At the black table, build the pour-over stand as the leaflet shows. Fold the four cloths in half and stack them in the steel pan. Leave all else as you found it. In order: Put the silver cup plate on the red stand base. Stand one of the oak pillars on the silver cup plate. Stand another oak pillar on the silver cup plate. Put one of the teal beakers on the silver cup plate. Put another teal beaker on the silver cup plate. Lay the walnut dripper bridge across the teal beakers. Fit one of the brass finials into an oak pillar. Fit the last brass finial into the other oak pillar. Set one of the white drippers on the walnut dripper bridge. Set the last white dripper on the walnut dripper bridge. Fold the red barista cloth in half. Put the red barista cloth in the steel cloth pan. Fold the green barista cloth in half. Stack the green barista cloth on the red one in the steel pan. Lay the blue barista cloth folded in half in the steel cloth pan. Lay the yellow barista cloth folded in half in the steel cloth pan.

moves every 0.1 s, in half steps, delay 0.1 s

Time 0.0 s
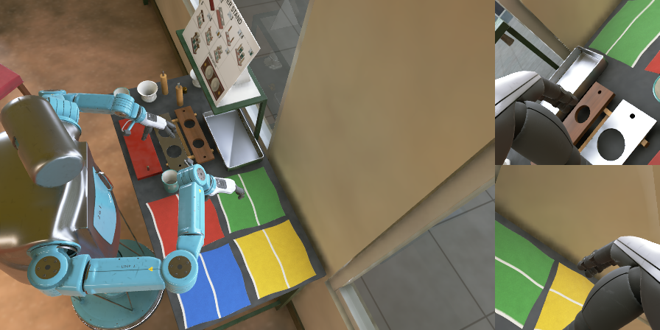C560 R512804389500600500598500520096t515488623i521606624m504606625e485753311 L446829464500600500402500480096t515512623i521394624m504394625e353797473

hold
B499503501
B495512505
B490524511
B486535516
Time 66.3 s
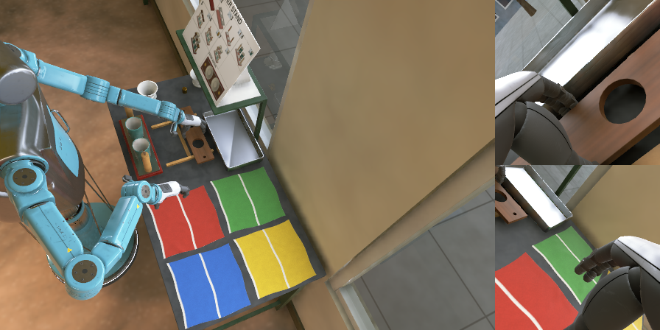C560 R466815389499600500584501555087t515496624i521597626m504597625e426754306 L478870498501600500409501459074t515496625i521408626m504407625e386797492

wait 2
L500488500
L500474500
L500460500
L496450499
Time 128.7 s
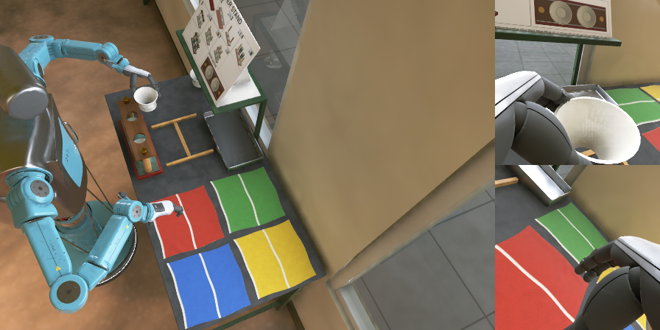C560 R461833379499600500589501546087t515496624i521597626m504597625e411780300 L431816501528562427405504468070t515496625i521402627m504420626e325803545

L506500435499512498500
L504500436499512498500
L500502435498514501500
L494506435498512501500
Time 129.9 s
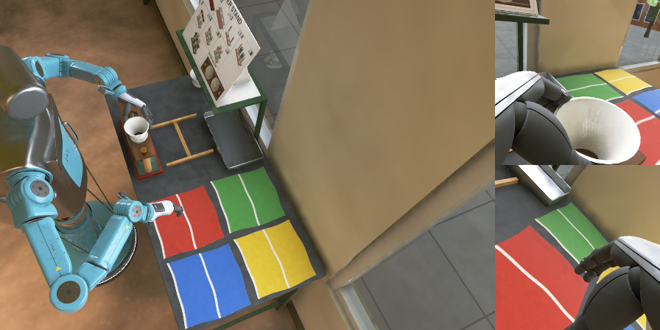C560 R461833379499600500589501546087t515496624i521597626m504597625e411780300 L427822469512562422401504488070t515496625i521402627m504420626e335817536

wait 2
L500500500
L500502500
L500506500
L500508500
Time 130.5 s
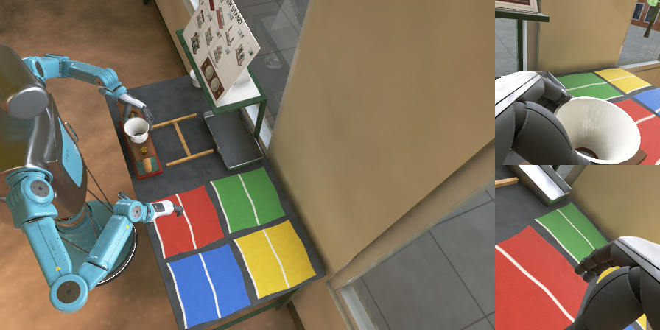C560 R461833379499600500589501546087t515496624i521597626m504597625e411780300 L427823469512562422401504488070t515496625i521402627m504420626e335817536

L500510500
L500510500
L500510500
L500510500
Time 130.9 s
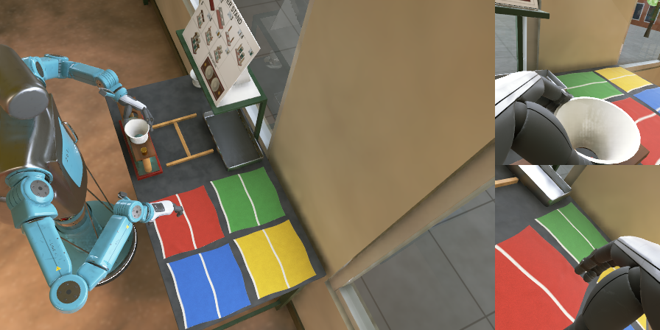C560 R461833379499600500589501546087t515496624i521597626m504597625e411780300 L427825469512562422401504488070t515496625i521402627m504420626e334817536

L500508500
L500504500
L500502500
hold
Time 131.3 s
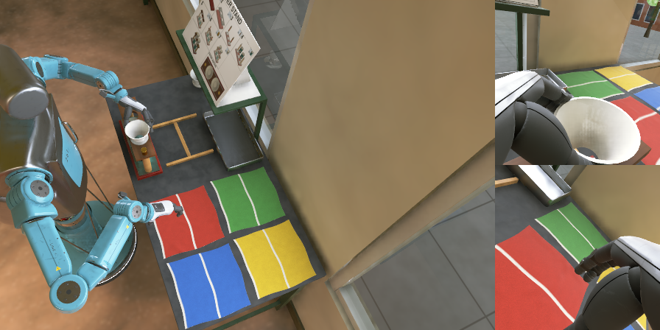C560 R461833379499600500589501546087t515496624i521597626m504597625e411780300 L427827469513562422401504488070t515496625i521402627m504420626e333818535

L500502500
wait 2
Lt500493500i499503500m500503499
Lt499500500i499500500m499500500
Lt500501500i500498500m500499500
Lt500502500i501497499m500498500
Lt500502500m501497500
Lt500502500i500498499m500497500
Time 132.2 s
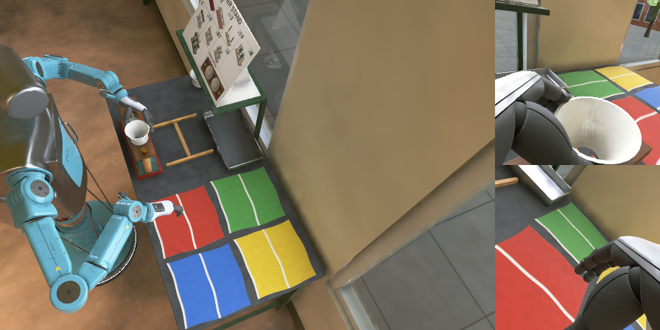C560 R461833379499600500589501546087t515496624i521597626m504597625e411780300 L427827469512562422401504487074t515498625i521401626m503419626e333818535

Lt500509500i500495499m500488500
Lt500514498i499492498m500479500
Li500491497m500479499
Lt500505499i500496499
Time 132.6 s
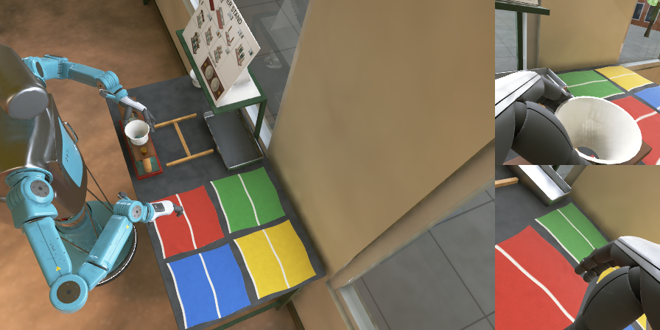C560 R461833379499600500589501546087t515496624i521597626m504597625e411780300 L427827469512562422401504488091t515508624i521397625m504407626e333818535

L500500500
hold
hold
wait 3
L498490513
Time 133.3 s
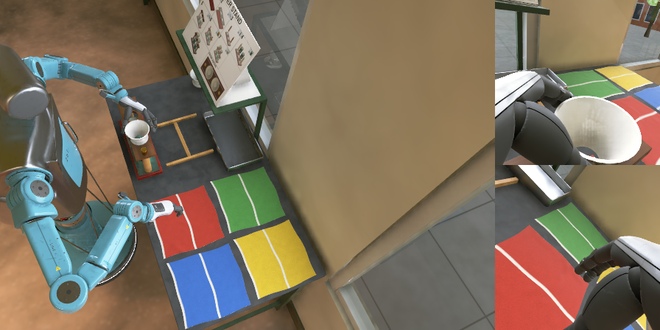C560 R461833379499600500589501546087t515496624i521597626m504597625e411780300 L427827469512562422401504487096t515513623i521394624m504394625e333818535

L495478529
L493466544
L494460552500498500500
L498462566500492500500
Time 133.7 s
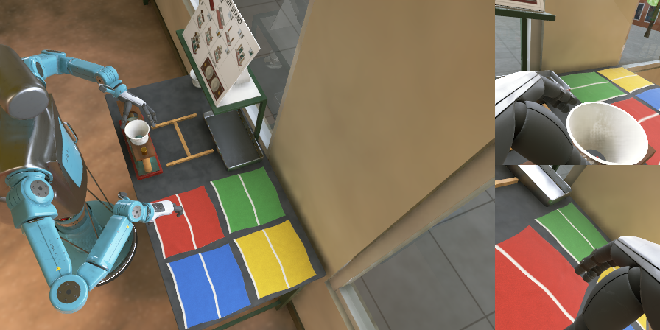C560 R461833379499600500589501546087t515496624i521597626m504597625e411780300 L426823474512562422401504487096t515513623i521394624m504394625e332813539

L501470573500486500500
L506482578501478502500
L513494578499472503500
L518500576499470503500
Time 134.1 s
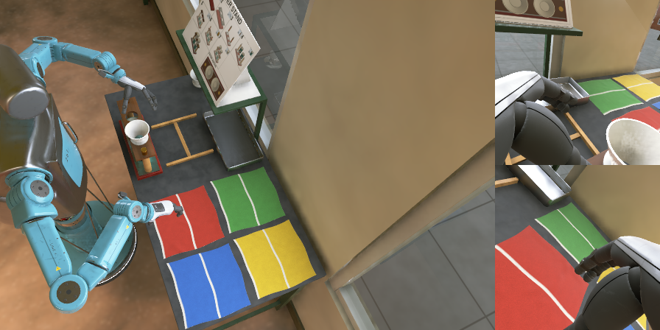C560 R461833379499600500589501546087t515496624i521597626m504597625e411780300 L426817489520562424403504478096t515513623i521394624m504394625e326802545

L518502574501470502500
L518502574501468502500
L518504574501468504500
L518504574501468504500
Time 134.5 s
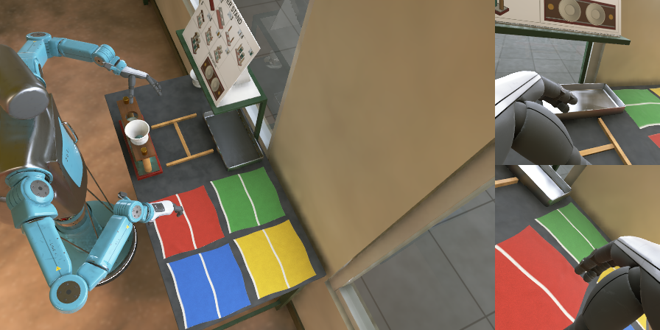C560 R461833379499600500589501546087t515496624i521597626m504597625e411780300 L431817507537562431411502454096t515513623i521394624m504394625e321800546

L518504574501468502500
L518504574501468502500
L517504572501468502500
L520508574501470502500
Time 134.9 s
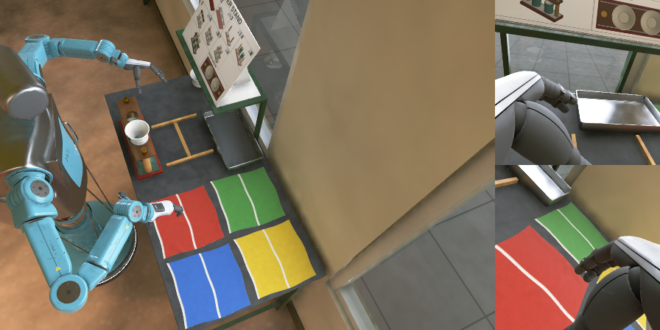C560 R461833379499600500589501546087t515496624i521597626m504597625e411780300 L435818521548563439422500438096t515513623i521394624m504394625e321802544

L522516575501470502500
L524524574503470501500
L525530572502472499500
L525532570500474500500
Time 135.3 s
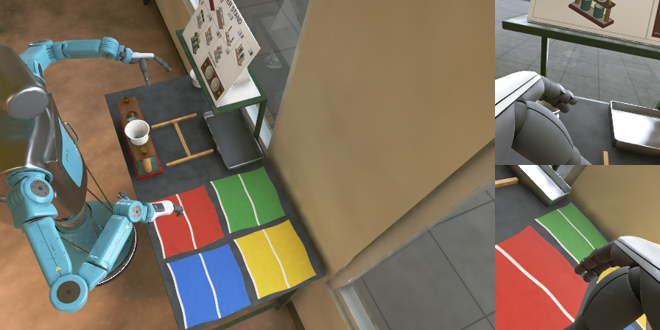C560 R461833379499600500589501546087t515496624i521597626m504597625e411780300 L440821537560564452437500422096t515513623i521394624m504394625e324807542

L525534570500474500500
L527536569500472500500
L527536569500472500500
L527536569502474499500
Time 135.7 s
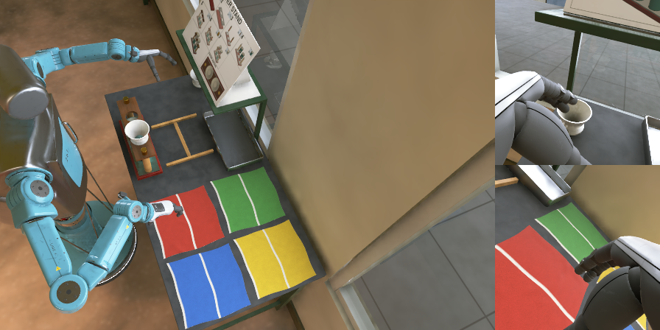C560 R461833379499600500589501546087t515496624i521597626m504597625e411780300 L446829554569564465455499411096t515513623i521394624m504394625e332815538

L525536570502474499500
L525534570500474500500
L527536569500474500500
L532540565500474500500
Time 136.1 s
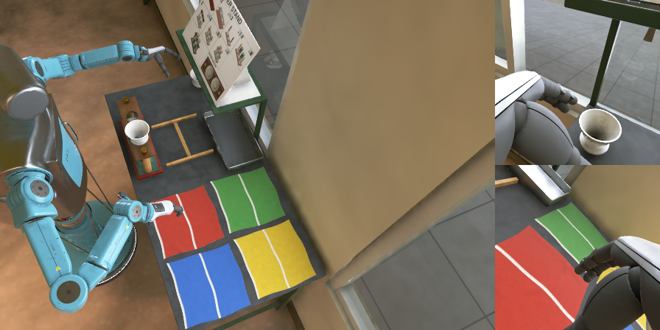C560 R461833379499600500589501546087t515496624i521597626m504597625e411780300 L451835567573564477470499405096t515513623i521394624m504394625e339818535

L536544560501476502500
L543550541503482501500
L549558522502490499500
L548556506i500501500
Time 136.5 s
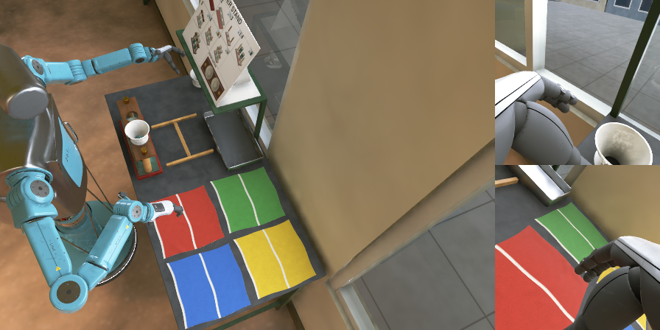C560 R461833379499600500589501546087t515496624i521597626m504597625e411780300 L460846580576564489486500401096t515513623i521394624m504394625e356821529

L542548499
L530536497500498500500
L522524497
L512512498
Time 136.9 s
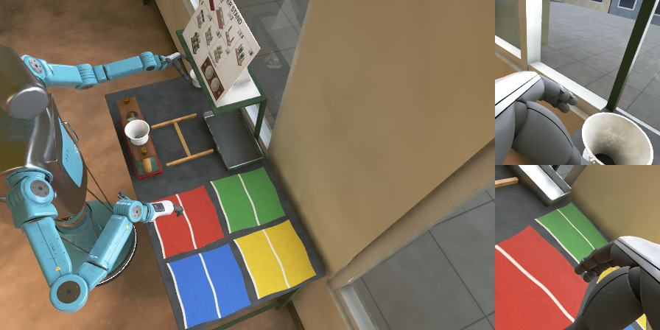C560 R461833379499600500589501546087t515496624i521597626m504597625e411780300 L467855580576564490487500401096t515513623i521395624m504394625e363821526

hold
hold
hold
L502502499
L506506500
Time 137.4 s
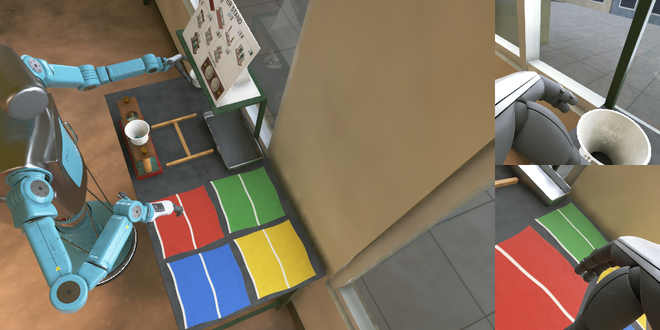C560 R461833379499600500589501546087t515496624i521597626m504597625e411780300 L469856580576564490488500401096t515513623i521395624m504394625e366820525

L508508499
L508508499
L508506499
L508506499
